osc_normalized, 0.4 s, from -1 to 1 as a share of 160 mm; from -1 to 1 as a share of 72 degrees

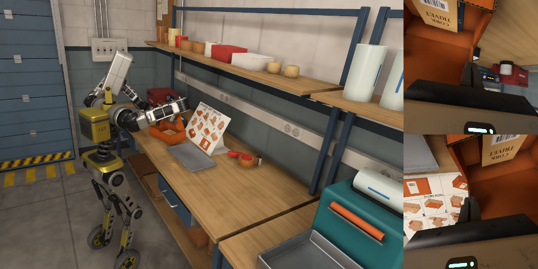R 505 -101 168, 78 -1 -63, 2 100 1, 2. L 503 120 167, 77 2 -63, -2 100 0, 2. Base. Camera -782 -1397 890, 71 57 -41, 65 -76 7

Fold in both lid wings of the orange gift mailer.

[-0.076, -0.024, -0.107, -0.025, -0.080, 0.047, 1.00, -0.077, 0.023, -0.109, 0.021, -0.080, -0.039, 1.00, 0.000, 0.000, 0.000]
